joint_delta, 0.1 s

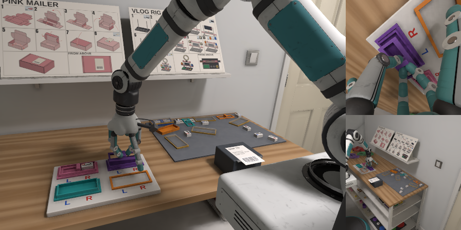R joints -35 36 98 -2 39 -54, 544 332 64, 11 5 -99, -1 100 5, 11, tips 0 -14 147, 102 -33 138, 7 10 147, -8 10 147, -107 -34 135. Torso joints 701. Base. Camera -149 446 453, 87 -36 -34, -37 -93 4

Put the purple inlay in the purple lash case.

R500510496501495495489t500504498i500500500m498497498r500497498l500500500 B500500500
